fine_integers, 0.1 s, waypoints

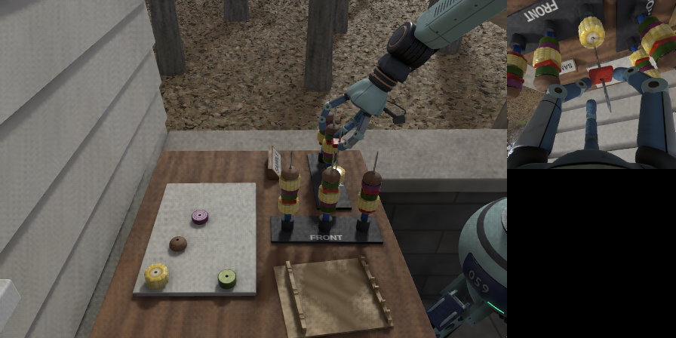R 228 -365 190, 49 -20 -85, 84 37 39, 43, tips 0 -8 148, 36 22 147, -33 19 147. Base. Camera 724 314 656, -31 -76 -57, -92 38 -1
22800,-36471,18998,15013,21163,1655,4258,0,-816,14775,3622,2155,14668,-3263,1860,14680,0,0,0

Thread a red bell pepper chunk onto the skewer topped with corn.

22797,-36429,14534,15069,21136,1617,3858,0,-759,14774,3301,1920,14648,-3292,1863,14692,90,28,-1
